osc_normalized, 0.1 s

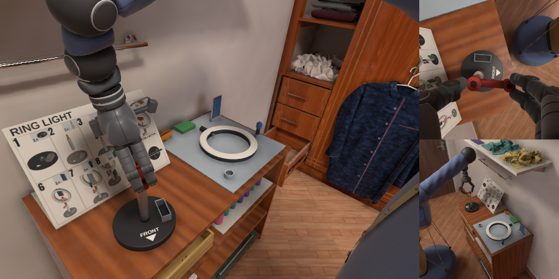R 592 206 237, -5 -19 -98, -98 21 0, 74, tips 0 -49 176, 15 46 178, -15 48 178. Base. Camera 178 380 617, 60 -57 -56, -65 -75 7

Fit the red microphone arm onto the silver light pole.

[-0.003, -0.007, -0.001, 0.011, 0.001, -0.007, 0.23, 0.000, 0.000, 0.000, 0.000, 0.000, 0.000, 0.000, 0.000, 0.000, 0.000, 0.000, 0.000]
